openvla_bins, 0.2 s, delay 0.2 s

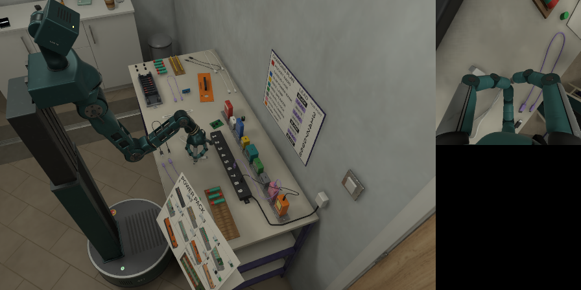R -107 67 1564, -3 87 50, -88 21 -42, 6, tips 0 -5 137, 15 9 144, -9 5 136. Base. Camera 1298, 1 -64 -77

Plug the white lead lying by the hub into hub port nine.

128 128 128 128 128 128 21 128 128 128 129 129 128 128 128 128 128 128 128
